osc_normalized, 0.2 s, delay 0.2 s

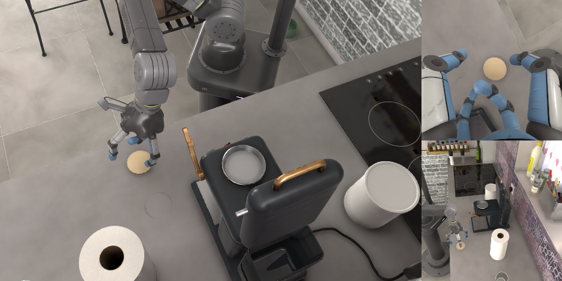R 492 -110 76, 27 -20 -94, -74 59 -33, 28, tips 0 -66 146, 53 0 146, 0 -22 107, -53 0 146. Camera 857 152 911, -46 -9 -88, -26 96 3

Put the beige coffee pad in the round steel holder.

[0.001, -0.002, -0.001, 0.000, 0.000, 0.000, 0.62, 0.000, 0.000, 0.000, 0.000, 0.000, 0.000, 0.000, 0.004, -0.023, 0.000, 0.000, 0.000]
